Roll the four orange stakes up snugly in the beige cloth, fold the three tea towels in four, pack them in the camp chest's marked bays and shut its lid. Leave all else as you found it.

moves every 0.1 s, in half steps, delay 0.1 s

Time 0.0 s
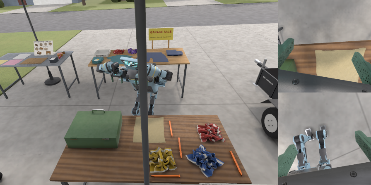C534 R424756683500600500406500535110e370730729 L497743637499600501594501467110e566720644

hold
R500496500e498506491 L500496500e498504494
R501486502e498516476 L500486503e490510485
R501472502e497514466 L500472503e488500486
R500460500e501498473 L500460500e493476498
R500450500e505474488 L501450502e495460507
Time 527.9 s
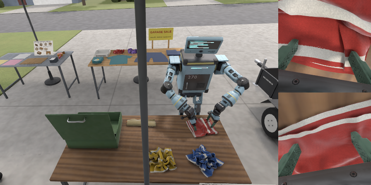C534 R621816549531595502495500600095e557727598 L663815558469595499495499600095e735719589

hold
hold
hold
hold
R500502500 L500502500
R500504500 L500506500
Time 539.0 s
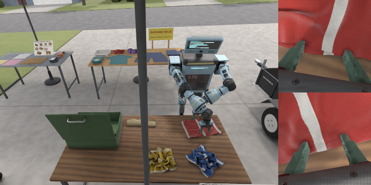C534 R641815528501599486600500505060e602730595 L638815576500600498400500491072e702718586

hold
hold
R500504500 L500504500
R500508500 L500508500
R502510499 L500510500
R500508497 L500508500
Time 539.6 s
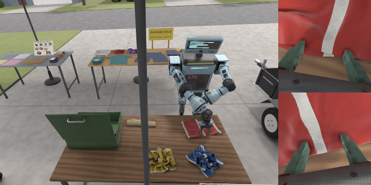C534 R641817528501599486600500506060e604732596 L638816576500600498400500491072e701720586

R500508500 L500508500
R501508502 L500508500
R500506500 L500506500
R500500500 L500500500
hold
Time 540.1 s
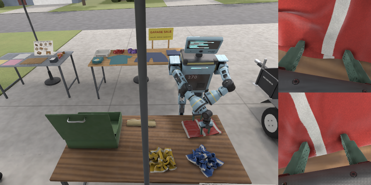C534 R641818528501599486600500506060e605733597 L638818576500600498400500492072e701721586

hold
hold
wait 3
R500504500 L500502500
R500506500 L500506500
R500508500 L500508500
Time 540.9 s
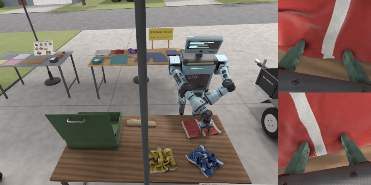C534 R641818528501599486600500505060e605733597 L638818576500600498400500491072e701721586

R500510500 L500508500
hold
R500508500
hold
hold
hold
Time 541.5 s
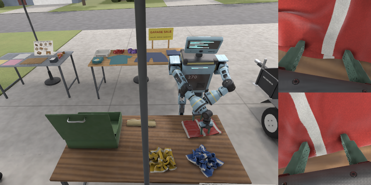C534 R641818528501599486600500506060e606734597 L638818576499600498400499491072e701721586

L500506500500498500500
R500506500500502500500
L500506500500500500500
hold
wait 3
R500506500500500500497 L500506500500500500497
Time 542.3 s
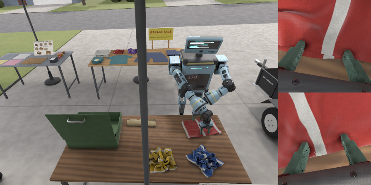C534 R641818528500599486600500505060e606733597 L638818576499600498400499491072e701721586

hold
R500506500500500500497 L500506500500500500497
hold
R498508501500500500497 L500506500500500500497
hold
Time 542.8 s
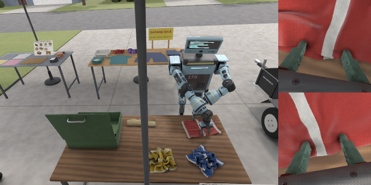C534 R641818528500599485600500505052e606733597 L638818576499600497400499491064e701721586

R498508501500500500497 L500508500500500500497
hold
R500508500502500499497 L500508500503500500497
hold
R500508500500500500497 L503506500500500500497
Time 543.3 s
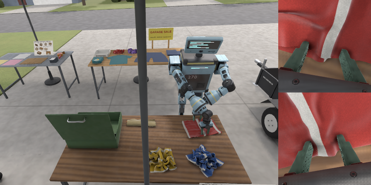C534 R641818528501599486600500505047e606734597 L637818576499600498400499491059e701721586

hold
R500508500500500500497 L500508500500500500497
hold
R498508501500500500497 L500508500500500500497
hold
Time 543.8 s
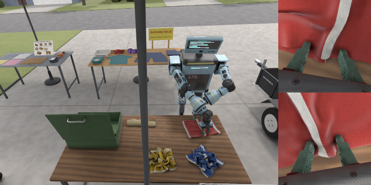C534 R641818528500599485600500505039e606733597 L637818576499600498400499491051e701721586

R498508501502500499497 L502508499500500500497
hold
R500508500500500500497 L503506500500500500497
hold
R500508500500500500497 L500508500500500500497
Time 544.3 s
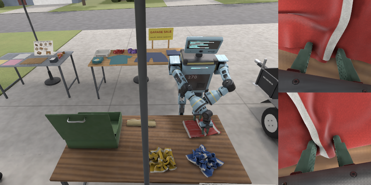C534 R641818528500599485600500505033e606733597 L637818576499600497400499491045e702721586

hold
R498508501500500500497 L500508500502500499497
hold
R498508501500500500497 L501508502500500500497
L503508500
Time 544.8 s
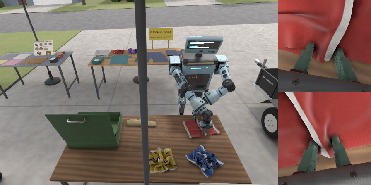C534 R641818528500599485600500505026e606733597 L637818576499600498400499491037e701721586

R500508500502500499497 L503508500500500500497
hold
R498508501500498500497 L503508500502500499497
hold
R500508500500500500497 L500508500500500500497
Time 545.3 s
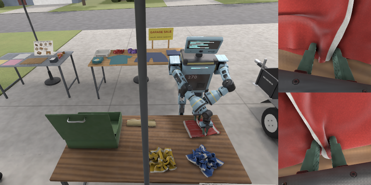C534 R641818528501599485600500505020e605733597 L637818576499600498400499491032e701721586

hold
R501508502501500502497 L503508500500500500497
hold
R498510501500500500497 L501508502502502499497
hold
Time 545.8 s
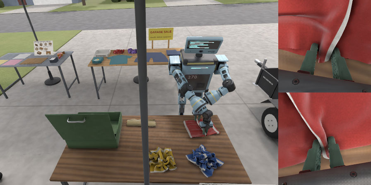C534 R641818528500599485600501505013e606734597 L637818576499600498400499491024e701721586

R498508501502500499497 L500508500500500500497
hold
R500508500500500500497 L503508500502500499497
hold
R498508501500500500497 L503508500500500500497
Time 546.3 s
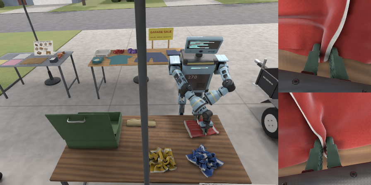C534 R641818528501599486600500505009e606734597 L637818576499600498400499491019e701721586

hold
L503508500500500500497
hold
L501508502502500499497
hold
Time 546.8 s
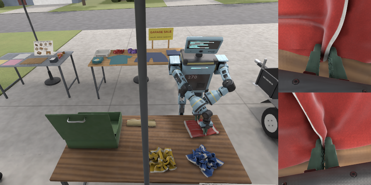C534 R641818528501599485600500505004e606733597 L637818576499600498400498491014e702721586

hold
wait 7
L501508502500500500493
L501508502500500500493
L503508500
hold
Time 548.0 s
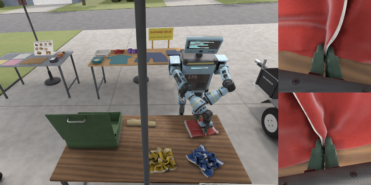C534 R641818528501599485600500505004e606733597 L637818576498600498400498491005e702721586

hold
L503506500
R498504501 L503502500
R498500501 L503498500
R500492500 L500490500
R500480500 L498480501
R498470501 L498472501
R498470501 L501470502
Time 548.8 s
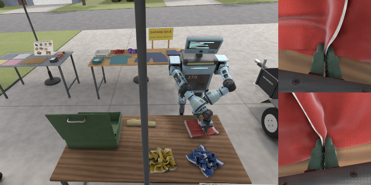C534 R641815528501599485600500505004e602730595 L637814576499600498400498491005e703718586

R500484503 L501482502502500499500
hold
hold
hold
R500500500500500500497 L500500500500500500497
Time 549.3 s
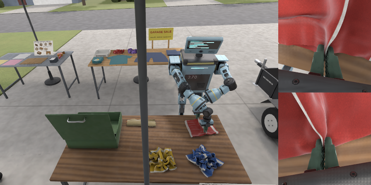C534 R641812528501599486600500505004e600728594 L638811576499600498400499491005e703716585

hold
hold
hold
R500492500 L500492500
R500480500 L500480500
R500464500 L500464500
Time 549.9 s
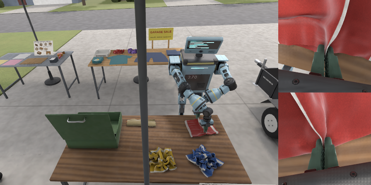C534 R641811528501599486600500505003e600727594 L638810576499600498400499491004e703716585

R500452503 L500452503
R498444501 L498444501
R498448501 L500448500
R500470500 L500468500
R500490500
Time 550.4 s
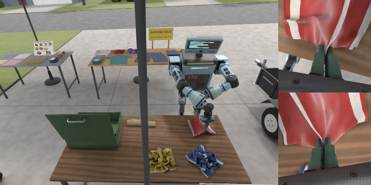C534 R641797528501599485600500505003e594717591 L638796576499600498400499491004e706707585

hold
hold
hold
hold
hold
R500486500 L500486500
